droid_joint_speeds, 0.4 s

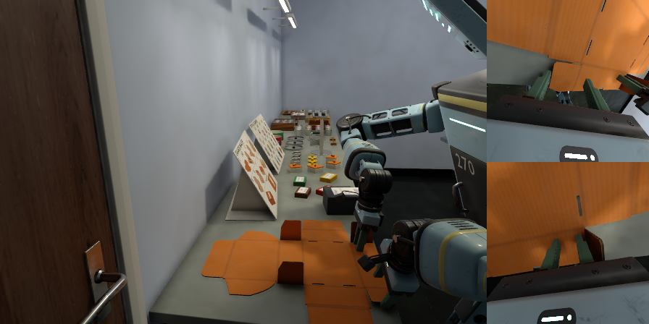R joints 96 29 -111 123 56 -76 102, 349 -96 16, 17 0 -99, 0 -100 0, 30. L joints 80 58 -94 131 58 -51 81, 341 145 36, 14 -45 -88, 4 -89 46, 63. Torso joints 469. Base. Camera 558 873 552, 14 -95 -27, -99 -13 -4

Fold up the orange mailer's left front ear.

[0.00, -0.01, 0.00, 0.00, 0.00, -0.01, 0.01, 0.73, 0.20, -0.17, 0.04, 0.01, 0.31, -0.34, -0.05, 0.46, 0.000, 0.000, -0.001, -0.002]
